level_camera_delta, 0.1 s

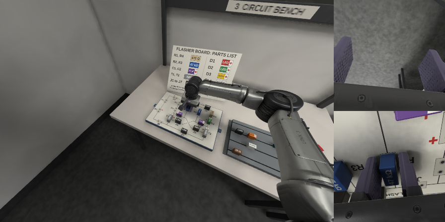R 135 533 444, 1 100 0, -89 1 45, 27. L -564 289 66, 0 100 0, 43 0 90, 94. Base. Head -25 52. Camera 552, 0 79 62, 100 0 0

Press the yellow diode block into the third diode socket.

R500498500500500500505 L500499500 B500500500
